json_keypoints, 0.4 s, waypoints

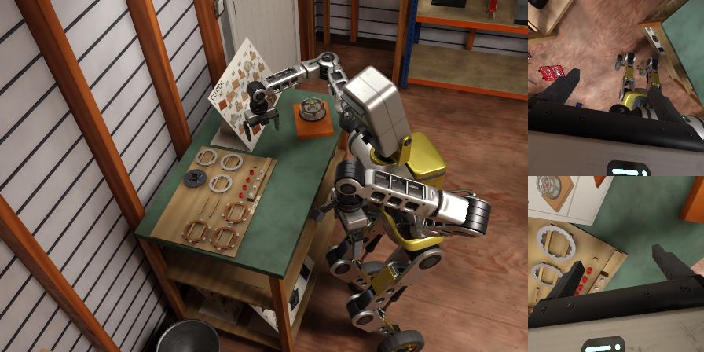R 326 -485 127, -1 1 -100, -99 -16 1, 110. L 283 287 466, 0 0 -100, 0 -100 0, 110. Base. Camera 573 967 1527, -10 -66 -75, -96 26 -10
{"right": {"points": [327.3, -486.3, 246.6, 389.8, -474.8, 125.9, 261.5, -495.6, 127.5]}, "left": {"points": [282.8, 287.2, 586.1, 282.9, 222.3, 466.0, 282.9, 352.3, 466.2]}, "base": [0.0, 0.0, 0.000]}

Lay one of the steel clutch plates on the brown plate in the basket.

{"right": {"points": [458.4, -424.1, 226.3, 522.2, -419.8, 105.7, 392.4, -427.5, 106.9]}, "left": {"points": [282.8, 287.3, 586.1, 282.9, 222.4, 466.0, 282.8, 352.4, 466.1]}}
